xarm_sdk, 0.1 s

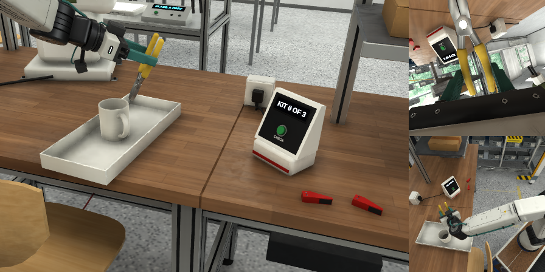R 748 376 251, 91 -8 -40, 13 99 8, 54. Camera 383 -511 551, 45 76 -47, 87 -49 5
arm.set_servo_cartesian([748.4, 376.0, 251.3, 168.6, 65.7, 162.4])
arm.set_gripper_position(416)

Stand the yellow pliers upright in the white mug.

arm.set_servo_cartesian([728.7, 416.5, 250.7, 171.4, 73.6, 168.4])
arm.set_gripper_position(340)
